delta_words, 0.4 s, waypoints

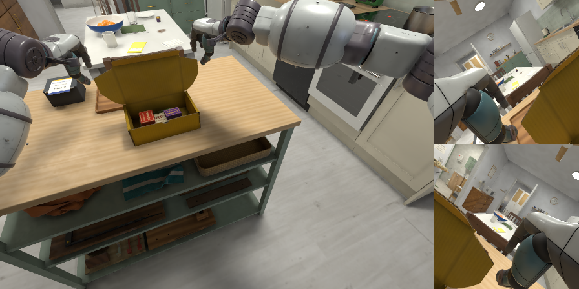R -67 318 765, -28 89 37, -54 -46 71, 24, tips 21 27 153, 22 89 155, 9 54 93. L -415 314 620, -7 89 46, 11 46 -88, 25, tips 22 -27 153, 22 -90 155, 8 -54 93. Base. Camera 515, 0 72 69, 100 0 0

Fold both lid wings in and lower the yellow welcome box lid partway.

R left 21 up 1 near 4 tipaway 0 close 1t500501500i500500500m500500500 L right 18 up 1 away 1 tipaway 0t500500500i499499500m500500500 B500501500
